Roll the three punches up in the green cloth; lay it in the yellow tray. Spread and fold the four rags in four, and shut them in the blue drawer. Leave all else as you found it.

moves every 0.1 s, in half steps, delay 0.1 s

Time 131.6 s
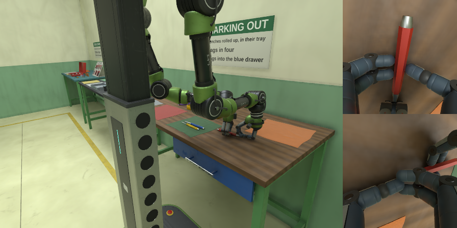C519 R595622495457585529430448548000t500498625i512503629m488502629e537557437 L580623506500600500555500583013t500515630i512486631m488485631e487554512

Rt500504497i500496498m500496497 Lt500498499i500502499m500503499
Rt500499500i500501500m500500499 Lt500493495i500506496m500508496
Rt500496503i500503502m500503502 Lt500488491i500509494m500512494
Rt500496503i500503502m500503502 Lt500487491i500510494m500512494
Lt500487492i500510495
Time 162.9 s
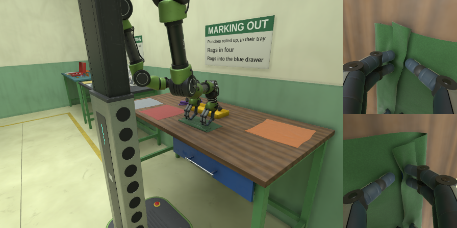C519 R553617535466590474428457445015t500483645i512516647m488516647e515542468 L530617565465590473571544555016t500517646i512484646m488484646e456542545

hold
Rt500497500i500503500
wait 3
R500492500t500499500i500501500m500501500 L500492500i500499500m500499500
R501486501t500498500i500502500m500502500 L501484501t500501500m500498500
R504476504 L503474503i500499500
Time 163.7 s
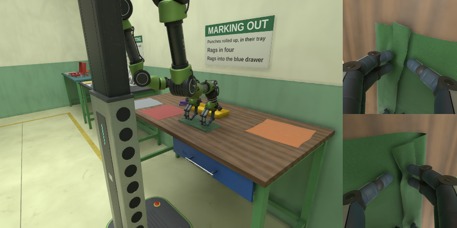C519 R553616535466590473428456445023t500479645i512519647m488519647e515542468 L530616565465590473571544555022t500520646i512481646m488481646e456542545

R506468505t500497500i500503500m500503500 L504468504t500502500i500498500
R506464505m500503500 L505466507501500499500
R503464506501500499500t500496500i500504500m500504500 L502466510503500497500m500499500
R495472506505500494500 L489474517505498494500t500501500
R485482508507500490500t500496500i500504500m500504500 L477482522508496491500t500501500i500499500m500498500
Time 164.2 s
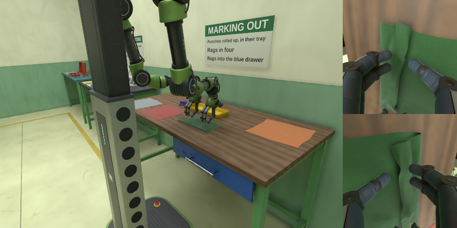C519 R554610537466590474428457445031t500475645i512523647m488524647e515542468 L531610567466590474571543555026t500522646i512479646m488479646e455542545

R475490507511500485500t500497500i500503500 L466490528512496487500
R469494507512500484500t500497500i500504500m500504500 L460494531514494485500t500501500i500499500
R469494507513500482500t500497500 L458498534515494484500i500499500
R469496507513500482500t500497500i500504500m500504500 L458498534515494484500t500501500i500499500m500499500
R469496507512500484500t500496500i500504500m500504500 L458498534515494484500i500499500
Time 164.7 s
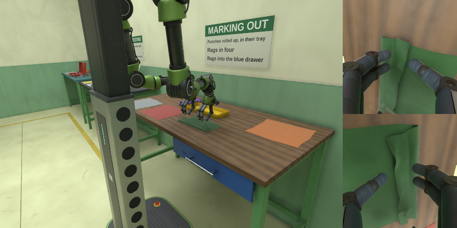C519 R550609538475595481424469442040t500471645i512528647m488528647e510543461 L524609573475595480573531561028t500523646i512478646m488478646e444544541

R469496507512500484500 L456498536516494485500t500501500i500499500m500499500
R468496508513500482500t500496500i500504500m500504500 L456498536515492484500t500501500i500499500
R468496508513500482500t500496500 L458500534515492484500t500501500i500499500m500499500
R468498509513500482500t500496500i500504500m500504500 L458498534515494484500t500501500i500499500
R469498507513500482500t500497500i500504500m500504500 L458498534515494484500t500501500i500498500m500499500
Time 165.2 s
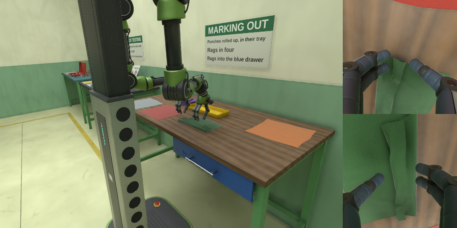C519 R544608540487599489422483440051t500465645i512533647m488533647e506544455 L516609580487599489572517567031t500525646i512477647m488476646e432544536

R469498507513500482500t500496500i500504500m500504500 L458498534515494484500t500501500i500499500m500499500
R469496507515500484500i500504500m500504500 L459500533513494482500
R473496505512500487500t500497500 L463500529512494484500
R478496504509500490500 L471500523511496488500
L481498512507496493500
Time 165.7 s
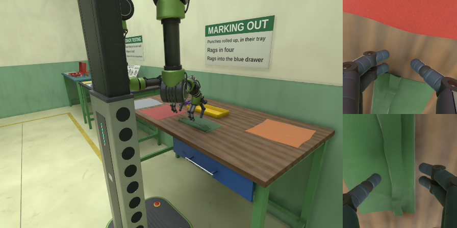C519 R539608542497600498421497439060t500461645i512538647m488538647e505544449 L509609587498600498571503571033t500526646i512475647m488476646e424542530

hold
R497498500501500499500
hold
hold
hold
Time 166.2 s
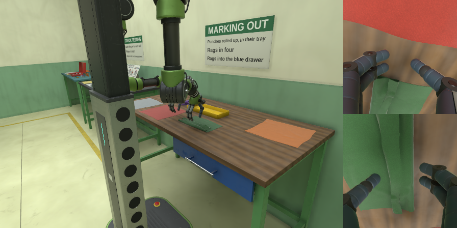C519 R537608542500600500420500439061t500460645i512538647m488538647e505544448 L507609589500600500570500572033t500526646i512475647m488476646e423542529

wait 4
R499512501
R499526501
R497538503
R497544503
R497542503
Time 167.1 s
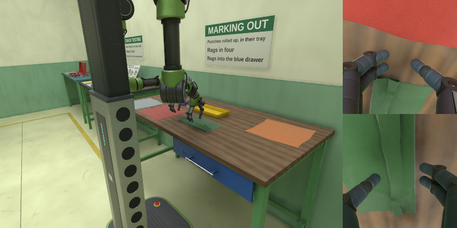C519 R537612543500600500420500439061t500460645i512538647m488539647e505544449 L507609589500600500570500572033t500526646i512475647m488476646e423542529

R499536501
R499528499
R499522499
hold
hold
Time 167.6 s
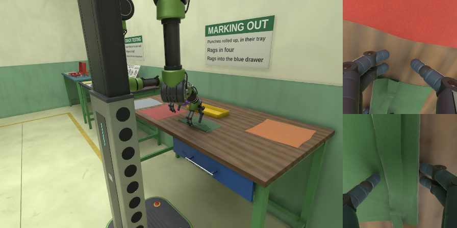C519 R537618543500600500420500439061t500460645i512538647m488539647e505544450 L507609589500600500570500572033t500526646i512475647m488476646e423542529

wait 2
Rt500501500i500499500m500499500
Rt500504500i500497500m500497500
Rt500503500
Rt500503500
R498500496t500508499i500494499m500494499
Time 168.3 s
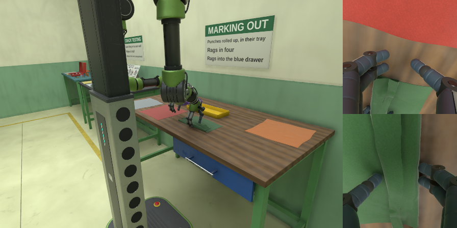C519 R537619543500600500420500439056t500463645i512536647m488536647e505544451 L507609589500600500570500572033t500526646i512475647m488476646e423542529

Rt500503500i500498500m500498500
Rt500506499i500495499m500495499
R499498499t500501500i500499500m500498500
Rt500504499i500496499m500496499
R499498499t500503500m500496500
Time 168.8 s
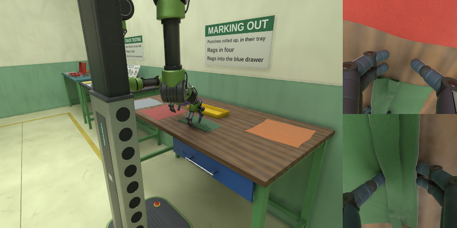C519 R537619543500600500420500439046t500469645i512532646m488533646e505544450 L507609589500600500570500572033t500526646i512475647m488476646e423542529

Rt500504500i500496500
Rt500507499i500493499m500493499
R499500499t500509498i500492499m500491498
Rt500509498i500491499m500491498
Rt500509498i500491499m500491499
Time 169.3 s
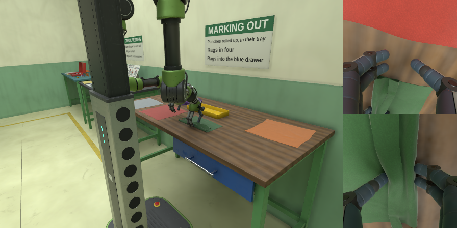C519 R537618543500600500420500439038t500474644i512529646m488530646e505544450 L507609589500600500570499572033t500526646i512475647m488476646e423542529

Rt500510498i500490499m500490499
R501502499i500490498
Rt500507499i500492499m500492499
Rt500503500i500495499m500495499
R501506499
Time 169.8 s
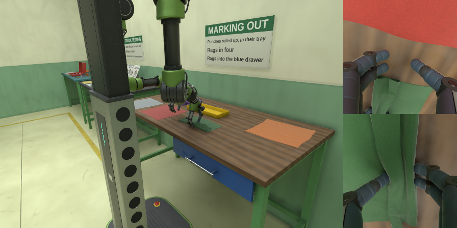C519 R537618543500600500420500439033t500477644i512527646m488528646e505544450 L507609588500600500570499572033t500526646i512475647m488476646e423542529

Rt500502500i500496499m500496499
hold
hold
R500504500i500496500m500496500
hold
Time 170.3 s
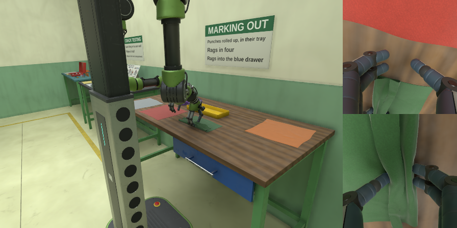C519 R537618544500600500420500439034t500476644i512527646m488527646e505544450 L507609589500600500570499572033t500526646i512475647m488475646e423542529

hold
R501506499
Rm500496499
Ri500496499
hold
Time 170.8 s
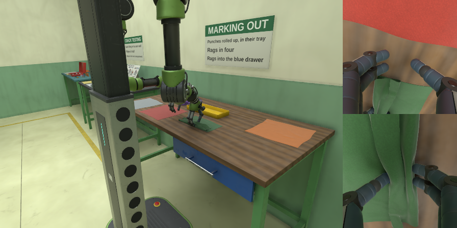C519 R538618544500600500420500439033t500476644i512527646m488527646e505544451 L507609589500600500570499572033t500526646i512475647m488476646e423542529

hold
hold
hold
hold
hold
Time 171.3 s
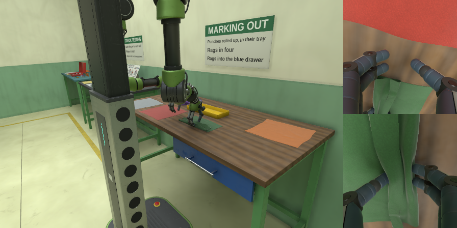C519 R538618544500600500420500439034t500475644i512526646m488527646e505544451 L507609589500600500570500572033t500526646i512475647m488476646e423542529

hold
hold
hold
R499500499500500500500
hold
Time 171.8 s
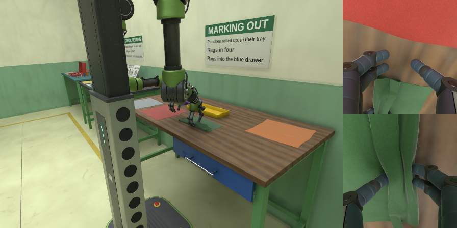C519 R538618544500600500420500439034t500475645i512526646m488526646e505544451 L507609589500600500570499572033t500526646i512475647m488475646e423542529

hold
hold
R499500499
hold
hold
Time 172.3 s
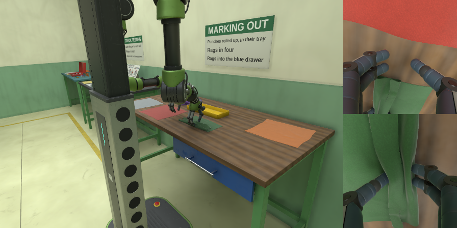C519 R538618544500600500420500439033t500476645i512526646m488526646e505544451 L507609589500600500570500572033t500526646i512475647m488476646e423542529

hold
hold
R498504496
R498506496
R497508494t500502500i500498500m500498500
Rt500497501i500502501m500501501
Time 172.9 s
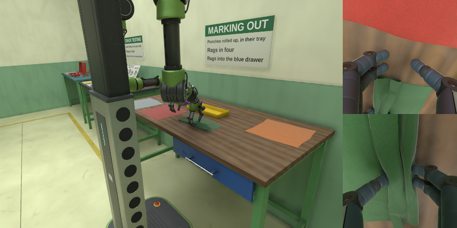C519 R538618544500600501420500439033t500476645i512525646m488526646e505544451 L507609589500600500570500572033t500526646i512475647m488476646e423542529

Rt500495501i500503501m500503501
Rt500495500i500503500
Rt500496500i500503500m500502500
Rt500494500i500505500m500505500
R499500499t500496500i500504500m500504500
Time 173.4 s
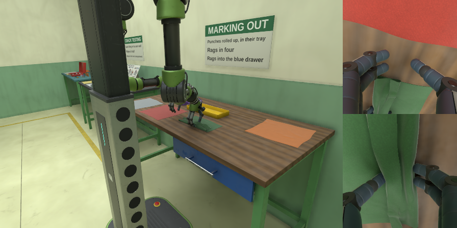C519 R538619544500600500420500439042t500469645i512529647m488529647e505544451 L507609589500600500570500572033t500526646i512475647m488476646e423542529

Rt500498500i500502500
Rm500501500
Rt500498500i500503500m500503500
R499500499
hold
hold
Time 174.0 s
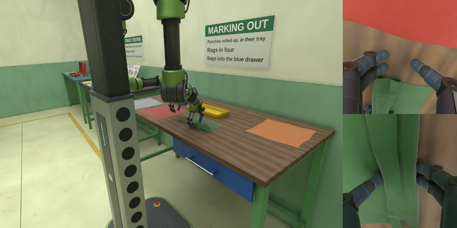C519 R538619544500600500420500439053t500465645i512534647m488534647e505544451 L507609589500600500570500572033t500526646i512475647m488476646e423542529

Rt500496500i500504500m500504500
hold
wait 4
R499494499
R499488499
R499476499
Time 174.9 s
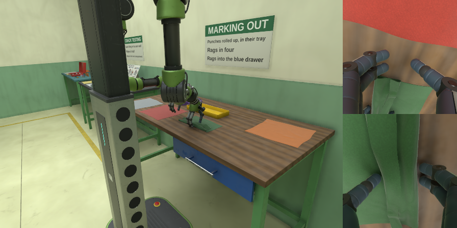C519 R538619544500600500420500439060t500461645i512538647m488538647e505544451 L507609589500600500570500572033t500526646i512475647m488476646e423542529

R501466499
R504462498500504500500 L500500497500498500500
R507462498501508501500t500501500i500499500m500499500 L503500497500494500500
R513468495503516503500t500504500i500497500m500497500 L513500495500486500500
R521476495506524505500t500502500i500498500m500498500 L521500495500478500500
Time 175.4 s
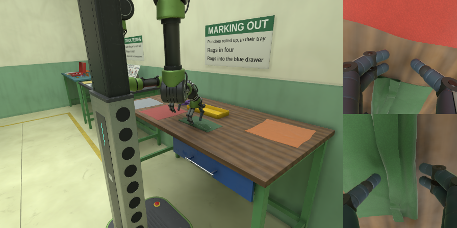C519 R538613544499600501419500441059t500461645i512538647m488538647e505544450 L507609588500600500568500573033t500526646i512475647m488475646e423542530

R529486492507534507500t500504500i500497500m500497500 L528502493500468500500
R536492490509542508500t500501500 L532502491500462500500
R538496488510544509500t500503500i500497500m500497500 L538502491500460500500
R541498488509546511500t500501500i500498500 L538502491500458500500
R541498488508546512500t500504500i500497500m500497500 L539502490501458499500
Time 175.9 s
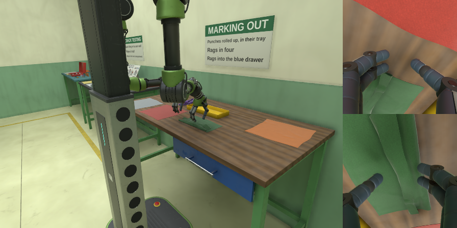C519 R545610542495600507407498463052t500465645i512534647m488534647e505544451 L514610587500600500550500586033t500526646i512475647m488475646e429543535

R539498490508546512500t500502500i500498500 L536502490501458499500
R539496490509546514500t500503500i500497500m500497500 L538502491501458499500
R538498488508546515500t500501500i500499500m500499500 L538502491500458500500
R539498487508546515500t500504499i500497499m500497499 L538502491500458500500
R541498488505546515500t500501500i500499500m500499500 L539502490500458500500
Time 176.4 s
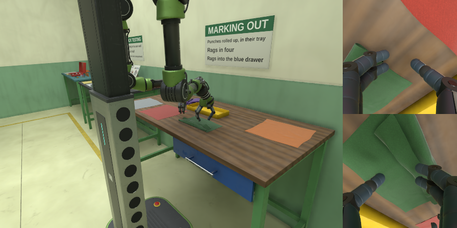C519 R552610541488598515401489493046t500468645i512531647m488531647e506544453 L521610586501600500524500597033t500526646i512475647m488475646e438544539

R541498488505546515500t500503500i500497500m500497500 L539502490500458500500
R539496490504544517500t500501500 L538502491500456500500t500499500
R539498490504544520500t500503500 L538502491500456500500i500501500m500501500
R539496490504544520500t500501500i500498500m500498500 L538502491500458500500
R539498490504544520500t500503500i500498500m500497500 L536502490500458500500
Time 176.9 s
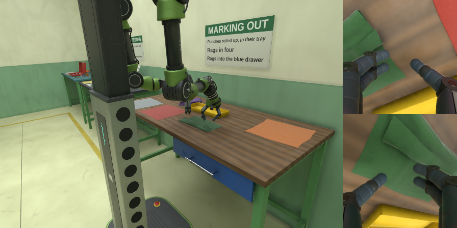C519 R561610539482596523405477523040t500471645i512528646m488528647e509544458 L529611584501600500494500600032t500525646i512476647m488476646e449543542

R538498488502544521500t500501500i500498500 L536502490500458500500
R539498490502544521500t500503500i500498500m500497500 L536502490500458500500
R538498488501544523500t500501500i500498500 L538502491500458500500
R539496490501542523500t500503500i500498500m500498500 L538502491500458500500
R541498488500542521500t500501500i500498500 L538502491500458500500
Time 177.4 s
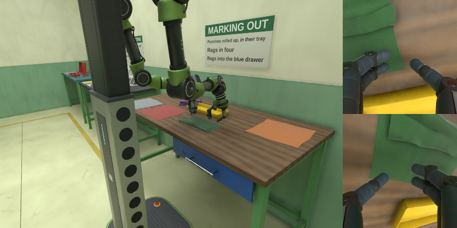C519 R568609538476592531421463549034t500474645i512526646m488525647e514543462 L537612583501600500466500594031t500525646i512476647m488476646e461541545

R539498490500540521500t500503500i500498500m500497500 L535502491500458500500
R536498490500538521500t500501500m500499500 L534502493500462500500
R529498492499530518500t500502500i500498500m500498500 L528500493500468500500
R520498493499522516500t500499500i500499500m500501500 L521500495500476500500
R511498497m500501500
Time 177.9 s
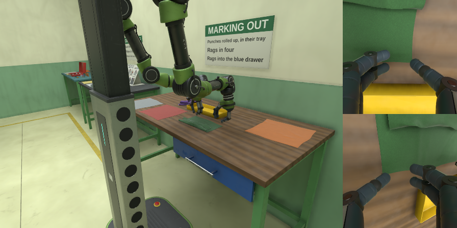C519 R576609536472589537442454567029t500477645i512523646m488522646e521541467 L544613582500600501443500582031t500525646i512476647m488476646e472537547

R503498497499506504500m500501500
hold
hold
hold
hold
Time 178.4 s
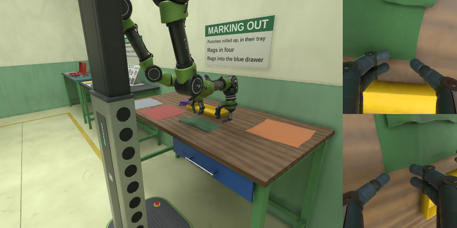C519 R577609536471588538446452570030t500475645i512523646m488523647e522541467 L545613581500600501439500579031t500525646i512476647m488476646e474536547

L501508501
L504516504497500500500
L506522505
L506526505
L503524503
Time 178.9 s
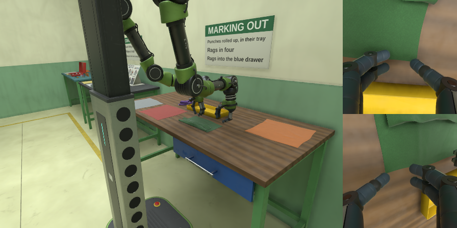C519 R577609536471588538446452570030t500475645i512523646m488523647e522541467 L546616582500600499439500579031t500525646i512476647m488476646e476535548

L501520501
hold
L497506500
hold
hold
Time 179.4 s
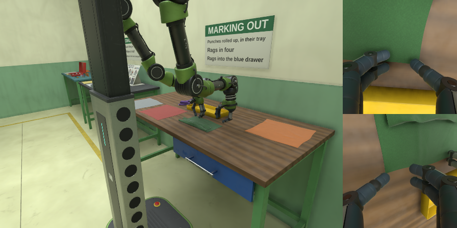C519 R577609536471588538446452570030t500475645i512523646m488523647e522541467 L546619582500600499439501579031t500525646i512476647m488476646e477535549

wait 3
L497498500
hold
hold
L497500500
L497502500
L497504500
L499506499
L499506499
hold
